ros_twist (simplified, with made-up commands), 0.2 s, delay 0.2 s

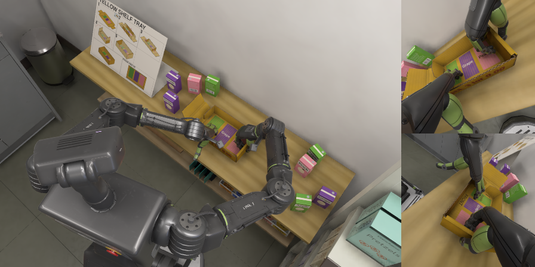R 529 -238 821, -14 -9 -99, 24 96 -12, 12, tips 17 29 125, 23 58 124, 6 56 124, -10 43 54, -22 42 51. L 463 -88 822, -26 4 -97, -96 11 26, 96, tips 15 36 106, 21 -130 107, 3 -130 108, -12 -131 104, -30 -123 86. Base. Camera -111 -340 2116, 43 20 -88, 40 -92 -1

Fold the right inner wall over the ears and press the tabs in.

right_twist: {linear: {x: 0.000, y: 0.000, z: 0.000}, angular: {x: 0.00, y: 0.00, z: 0.00}}
right_gripper: {position: 0.000}
right_thumb: {thumb_x: 0.000, thumb_y: 0.000, thumb_z: 0.000}
right_index: {index_x: 0.000, index_y: 0.000, index_z: 0.000}
right_middle: {middle_x: 0.000, middle_y: 0.000, middle_z: 0.000}
right_ring: {ring_x: 0.000, ring_y: 0.000, ring_z: 0.000}
right_little: {little_x: 0.005, little_y: -0.005, little_z: 0.009}
left_twist: {linear: {x: 0.000, y: 0.000, z: 0.000}, angular: {x: 0.00, y: 0.00, z: 0.00}}
left_gripper: {position: 0.096}
left_thumb: {thumb_x: 0.000, thumb_y: 0.000, thumb_z: 0.000}
left_index: {index_x: 0.000, index_y: 0.000, index_z: 0.000}
left_middle: {middle_x: 0.005, middle_y: -0.004, middle_z: -0.004}
left_ring: {ring_x: 0.000, ring_y: 0.000, ring_z: 0.000}
left_little: {little_x: 0.000, little_y: 0.000, little_z: 0.000}
cmd_vel: {linear: {x: 0.000, y: 0.000}, angular: {z: 0.00}}
